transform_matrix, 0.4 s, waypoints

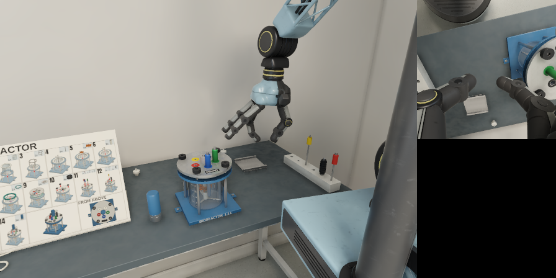R 433 169 242, 1 7 -100, 8 99 7, 32, tips 0 -29 176, 30 124 157, 0 26 178, -30 124 157. Base. Camera -278 473 535, 92 -15 -37, -18 -98 -4
matrix: -0.997 0.083 0.011 0.433 0.083 0.994 0.070 0.169 -0.005 0.071 -0.997 0.242; gripper: 0.032; thumb: 0.000 -0.029 0.176; index: 0.030 0.124 0.157; middle: 0.000 0.026 0.178; ring: -0.030 0.124 0.157
base: 0.000 0.000 0.000

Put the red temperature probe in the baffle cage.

matrix: -0.996 0.084 0.010 0.439 0.084 0.995 0.058 0.019 -0.005 0.059 -0.998 0.225; middle: 0.000 0.027 0.178
